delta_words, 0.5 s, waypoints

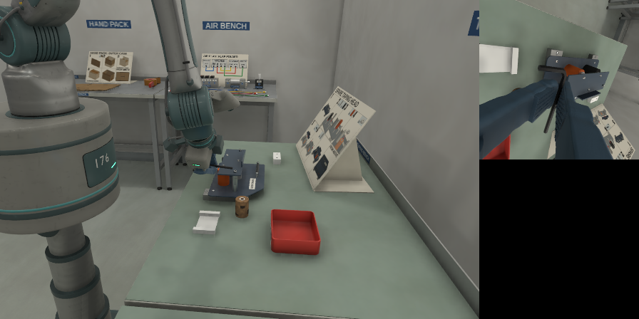R -71 328 749, 8 76 65, 15 -65 74, 4. Base. Camera 1324, 1 38 92, 100 -1 0

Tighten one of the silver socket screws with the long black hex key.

R right 19 up 27 away 27 tipaway 21 cw 30 tipleft 16 close 4 B500500500
